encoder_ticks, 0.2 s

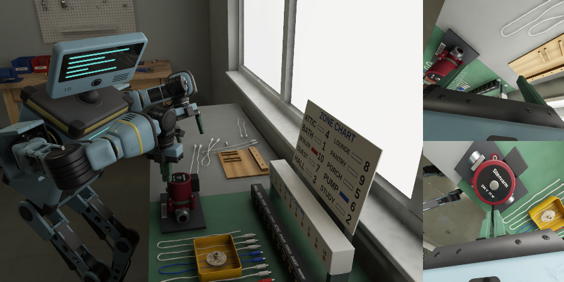R joints 133 29 -87 102 -78 96 -16, 487 -103 170, 0 0 -100, 100 0 0, 4. L joints 128 54 -74 129 91 -91 51, 446 192 199, 32 -15 -94, 42 91 0, 110. Torso joints 347. Base. Camera 997 -986 737, -33 85 -40, 94 35 -4
3557,2379,1054,3207,1155,3139,1863,4,3501,2666,1210,3521,3082,1011,2623,110,347,0,0,2048

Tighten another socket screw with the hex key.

3541,2375,1069,3202,1143,3150,1530,0,3498,2667,1208,3522,3080,1013,2623,110,349,0,0,2048
